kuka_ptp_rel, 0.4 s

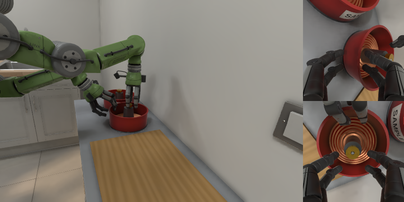R joints -33 50 7 45 133 129 98, 579 131 990, 0 -1 -100, 36 93 -1, 60, tips 18 -38 146, 18 37 146, -18 34 146, -18 -34 146. L joints -6 -28 20 119 20 -86 -171, 475 179 942, 63 1 -77, 72 -37 59, 43, tips 18 31 147, 18 -28 147, -18 -30 146, -18 29 146. Torso joints 792. Base. Camera 398 -603 1293, 32 88 -36, 94 -32 7

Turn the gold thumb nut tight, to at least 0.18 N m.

R: PTP_REL {A1 2.08, A2 -10.05, A3 14.53, A4 5.10, A5 -13.64, A6 18.60, A7 -15.76}
R: GRIP(59.6)
R: SET_ring({ring_x 0.0, ring_y -1.4, ring_z 0.5})
L: PTP_REL {A1 -1.14, A2 -5.16, A3 4.56, A4 7.25, A5 2.89, A6 -8.69, A7 3.95}
L: GRIP(44.2)
